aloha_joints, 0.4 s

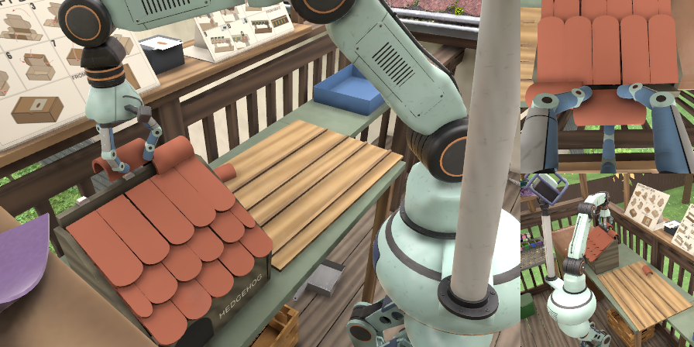R joints -27 29 65 -3 79 -16, 515 257 343, 0 1 -100, 73 69 1, 56, tips 0 -34 145, 27 9 144, -37 26 147. Torso joints 275. Base. Camera 21 723 728, 35 -74 -57, -91 -40 -4
[-0.471, 0.501, 1.136, -0.056, 1.376, -0.282, 0.39, 0.000, -0.034, 0.145, 0.027, 0.009, 0.144, -0.037, 0.026, 0.147, 0.275, 0.000, 0.000, 0.000]

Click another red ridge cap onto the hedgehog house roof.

[-0.473, 0.509, 1.163, -0.055, 1.339, -0.278, 0.29, 0.000, -0.022, 0.142, 0.013, 0.009, 0.139, -0.013, 0.008, 0.139, 0.276, 0.000, 0.000, 0.000]
